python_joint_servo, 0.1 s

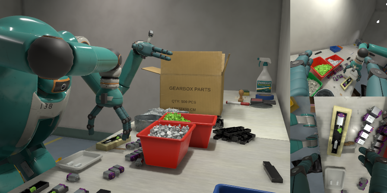R joints 103 41 -75 118 -96 90 -84, 369 -20 55, -2 -3 -100, 100 8 -3, 103, tips 0 -61 145, 12 58 147, -12 59 147. L joints 27 39 49 133 -71 76 -98, 406 271 316, 56 -82 -7, -78 -56 27, 126, tips 0 75 145, 12 -74 147, -12 -74 147. Torso joints 390. Camera 816 -807 316, -37 91 -16, 93 38 0
right.servo_j([1.793, 0.708, -1.316, 2.067, -1.680, 1.571, -1.471])
right.gripper.move(0.103)
right.move_thumb(0.000, -0.061, 0.145)
right.move_index(0.012, 0.058, 0.147)
right.move_middle(-0.012, 0.059, 0.147)
left.servo_j([0.467, 0.675, 0.852, 2.316, -1.246, 1.332, -1.705])
left.gripper.move(0.126)
left.move_thumb(0.000, 0.075, 0.145)
left.move_index(0.012, -0.074, 0.147)
left.move_middle(-0.012, -0.074, 0.147)
torso.move(0.390)

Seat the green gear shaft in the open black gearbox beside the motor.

right.servo_j([1.796, 0.686, -1.314, 2.051, -1.685, 1.569, -1.440])
right.gripper.move(0.087)
right.move_thumb(0.000, -0.055, 0.146)
right.move_index(0.012, 0.047, 0.147)
right.move_middle(-0.012, 0.047, 0.147)
